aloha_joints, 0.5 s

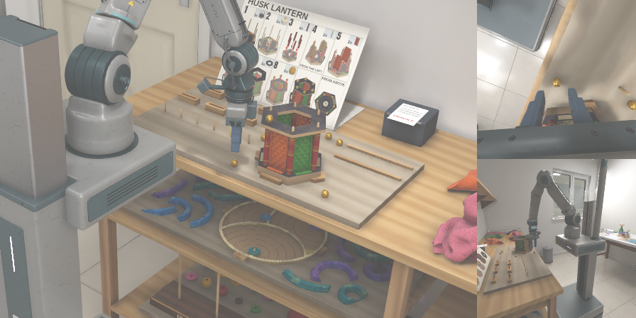R joints -12 40 -40 134 62 27 -19, 386 -140 85, 0 -1 -100, 87 49 -1, 34. Torso joints 586. Base. Camera -1045 -1118 1027, 72 49 -50, 58 -81 5
[-0.204, 0.690, -0.694, 2.340, 1.075, 0.471, -0.338, 0.31, 0.586, 0.000, 0.000, 0.000]

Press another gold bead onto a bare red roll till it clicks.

[-0.113, 0.740, -0.580, 2.334, 1.197, 0.401, -0.452, 0.31, 0.586, 0.000, 0.000, 0.000]
